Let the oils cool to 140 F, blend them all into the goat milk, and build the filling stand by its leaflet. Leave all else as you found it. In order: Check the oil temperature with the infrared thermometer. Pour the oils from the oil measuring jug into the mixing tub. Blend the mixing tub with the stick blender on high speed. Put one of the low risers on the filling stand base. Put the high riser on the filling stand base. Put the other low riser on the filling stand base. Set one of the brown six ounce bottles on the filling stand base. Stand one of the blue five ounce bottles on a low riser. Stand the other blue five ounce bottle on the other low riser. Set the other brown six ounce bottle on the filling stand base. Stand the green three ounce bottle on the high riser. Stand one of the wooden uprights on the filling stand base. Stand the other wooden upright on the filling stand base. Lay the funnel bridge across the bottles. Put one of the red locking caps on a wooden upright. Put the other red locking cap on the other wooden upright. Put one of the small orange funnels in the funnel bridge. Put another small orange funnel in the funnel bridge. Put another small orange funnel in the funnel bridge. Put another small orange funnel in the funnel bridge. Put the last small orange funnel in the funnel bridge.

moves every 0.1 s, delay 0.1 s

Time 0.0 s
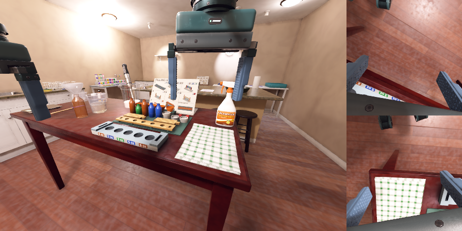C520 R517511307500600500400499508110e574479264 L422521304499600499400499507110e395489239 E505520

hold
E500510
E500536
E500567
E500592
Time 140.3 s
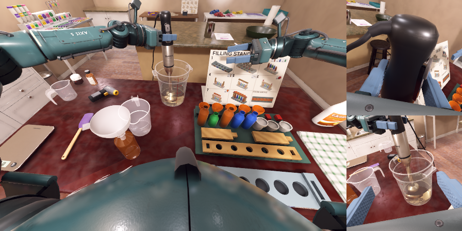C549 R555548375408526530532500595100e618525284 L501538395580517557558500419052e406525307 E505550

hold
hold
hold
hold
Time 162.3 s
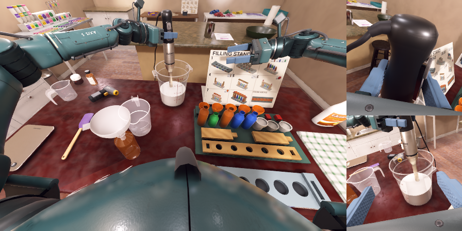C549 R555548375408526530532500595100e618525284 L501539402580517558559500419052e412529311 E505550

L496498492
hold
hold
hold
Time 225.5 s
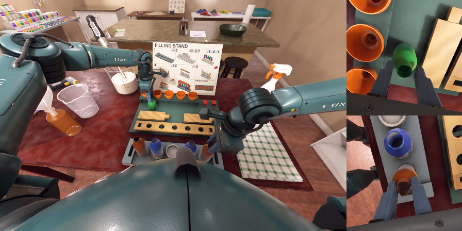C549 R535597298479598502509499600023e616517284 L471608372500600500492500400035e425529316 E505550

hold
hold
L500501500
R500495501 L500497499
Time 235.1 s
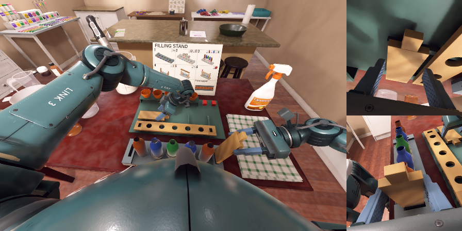C549 R551590298409541504507506600055e638540236 L481618353439579505492500400060e458535318 E505550

R500501500
R501502500
R501504500499499501500
R501505501
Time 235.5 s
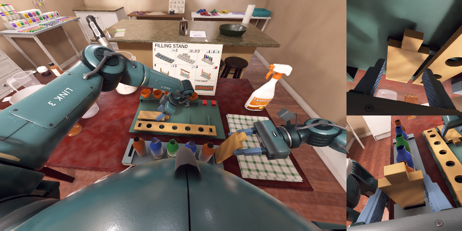C549 R551590298409541504507506600055e638540236 L481618353439579505492500400060e458535318 E505550

R501504501
R501502501
R503501502
R501500502500500498500
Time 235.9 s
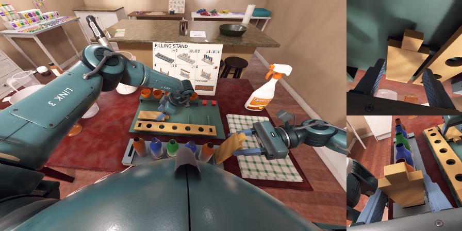C549 R552592299408540503506507600055e637540237 L481618353439579505492500400060e458535318 E505550

R498500501501500496500
R496500500501500495500
R496501499501501495500
R495501499501501495500
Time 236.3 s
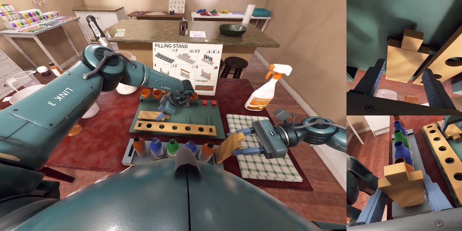C549 R550592299411546504507505600055e638540238 L481618353439579505492500400060e459535318 E505550

R495502499501500495500
R495502499501500495500
R495500499501500495500
R495500499501500495500
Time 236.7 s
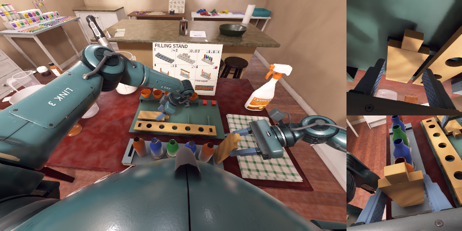C549 R548592298415552505507503600055e637540238 L481618353439579505492500400060e458535318 E505550

R495501499501500496500
R496501500501500496500
R496501500501500496500
R495502499501500496500
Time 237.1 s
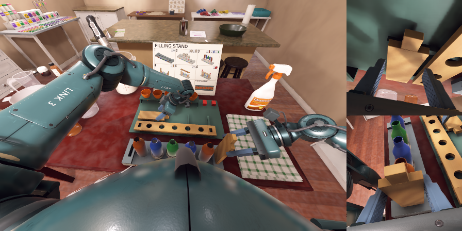C549 R546593298419558505507501600055e637539240 L481618353439579505492500400060e458535318 E505550

R495503499501500496500
R497504500
R499505500
R500506500
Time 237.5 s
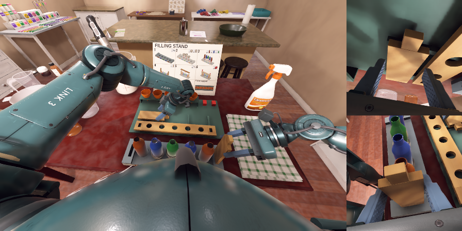C549 R545594298421561506507500600055e637540241 L481618353439579505492500400060e458535318 E505550

R500506500
R500505500
R500504500
hold
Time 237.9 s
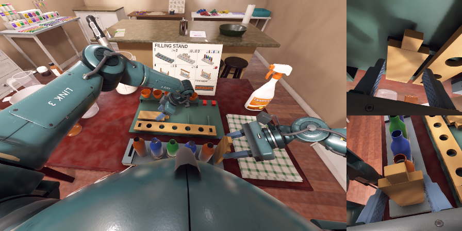C549 R545597298421561506507500600055e637540242 L481618353439579505492500400060e458535318 E505550

hold
hold
L500503500
L500506501
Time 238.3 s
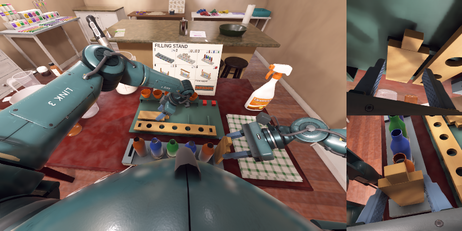C549 R545597298421561506507500600055e637540242 L481618353439579505492500400060e458535318 E505550

L500510501500500501500
L500513501e503513499
L500511500e500514500
R499500500500500500511 L500507501500500500490e499511500
